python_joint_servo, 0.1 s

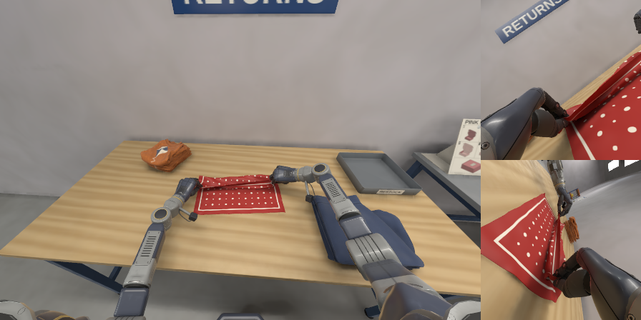R joints 30 51 -45 44 92 -63 -112, 667 -171 860, 51 21 -84, 4 96 27, 0, tips 17 42 124, 25 49 125, 6 47 126, -10 43 56, -22 42 51. L joints 45 17 -44 74 93 -21 -83, 637 202 860, 69 -22 -69, -66 21 -72, 0, tips 15 -42 124, 24 -48 125, 6 -46 125, -10 -43 56, -22 -42 51. Torso joints 595. Base. Head 0 40. Camera 119 0 1465, 76 0 -65, 0 -100 0
right.servo_j([0.524, 0.895, -0.790, 0.761, 1.602, -1.096, -1.954])
right.gripper.move(0.000)
right.move_thumb(0.017, 0.042, 0.124)
right.move_index(0.025, 0.049, 0.125)
right.move_middle(0.006, 0.047, 0.126)
right.move_ring(-0.010, 0.043, 0.056)
right.move_little(-0.022, 0.042, 0.051)
left.servo_j([0.786, 0.293, -0.762, 1.287, 1.615, -0.369, -1.447])
left.gripper.move(0.000)
left.move_thumb(0.015, -0.042, 0.124)
left.move_index(0.024, -0.048, 0.125)
left.move_middle(0.006, -0.046, 0.125)
left.move_ring(-0.010, -0.043, 0.056)
left.move_little(-0.022, -0.042, 0.051)
torso.move(0.595)
base.move(0.000, 0.000, 0.000)
head.move(-0.001, 0.701)

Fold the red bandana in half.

right.servo_j([0.566, 0.877, -0.818, 0.825, 1.571, -1.165, -1.956])
right.move_thumb(0.021, 0.081, 0.101)
right.move_index(0.017, 0.028, 0.114)
right.move_middle(0.003, 0.027, 0.111)
right.move_ring(-0.010, 0.044, 0.056)
right.move_little(-0.021, 0.042, 0.051)
left.servo_j([0.844, 0.214, -0.760, 1.355, 1.552, -0.416, -1.441])
left.move_thumb(0.021, -0.081, 0.101)
left.move_index(0.017, -0.028, 0.114)
left.move_middle(0.003, -0.027, 0.112)
left.move_ring(-0.011, -0.042, 0.056)
left.move_little(-0.021, -0.041, 0.051)
